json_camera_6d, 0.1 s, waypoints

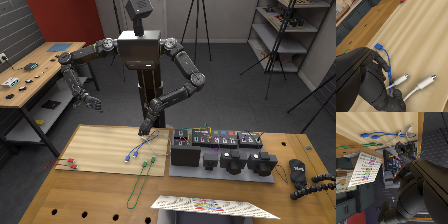R -412 -11 1043, 36 34 -87, 80 37 48, 24, tips 14 14 90, 14 64 92, 5 36 63, -9 33 55, -18 33 50. L -144 131 1151, -8 68 73, 57 -57 59, 24, tips 14 -14 91, 13 -65 92, 6 -37 62, -8 -34 56, -18 -33 50. Base. Camera 925, -4 -73 -68
{"right": {"position": [-0.412, -0.011, 1.043], "rotation": [-0.479, 0.867, 0.137, 0.799, 0.366, 0.478], "gripper": 0.024, "thumb": [0.014, 0.014, 0.090], "index": [0.014, 0.064, 0.092], "middle": [0.005, 0.036, 0.063], "ring": [-0.009, 0.033, 0.055], "little": [-0.018, 0.033, 0.050]}, "left": {"position": [-0.144, 0.131, 1.151], "rotation": [-0.815, -0.467, 0.344, 0.575, -0.570, 0.587], "gripper": 0.024, "thumb": [0.014, -0.014, 0.091], "index": [0.013, -0.065, 0.092], "middle": [0.006, -0.037, 0.062], "ring": [-0.008, -0.034, 0.056], "little": [-0.018, -0.033, 0.050]}, "base": [0.000, 0.000, 0.000]}

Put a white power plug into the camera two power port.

{"right": {"position": [-0.412, -0.011, 1.043], "rotation": [-0.483, 0.866, 0.132, 0.796, 0.371, 0.478], "gripper": 0.024, "thumb": [0.014, 0.014, 0.090], "index": [0.014, 0.064, 0.092], "middle": [0.005, 0.036, 0.063], "ring": [-0.009, 0.033, 0.055], "little": [-0.018, 0.033, 0.049]}, "left": {"position": [-0.148, 0.138, 1.158], "rotation": [-0.815, -0.464, 0.347, 0.574, -0.568, 0.589], "gripper": 0.024, "thumb": [0.013, -0.014, 0.091], "index": [0.013, -0.065, 0.092], "middle": [0.006, -0.036, 0.061], "ring": [-0.009, -0.034, 0.056], "little": [-0.018, -0.033, 0.050]}, "base": [0.000, -0.001, -0.001]}
